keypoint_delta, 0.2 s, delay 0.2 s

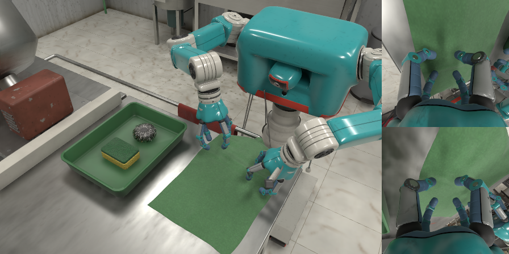R 70 613 648, 16 96 -24, 57 -29 -77, 50, tips 0 -32 123, 32 0 123, 0 32 123, -32 0 123. L 179 641 540, -37 89 26, -92 -33 -20, 49, tips 0 31 123, 31 0 123, 0 -31 123, -31 0 123. Camera 672, 0 65 76, 100 0 0

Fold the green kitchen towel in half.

R476506493549495504510492495t500500501i500500500m500500500r500500500 L500500500496499499504502501t500501500i500500500m500499500r500500500
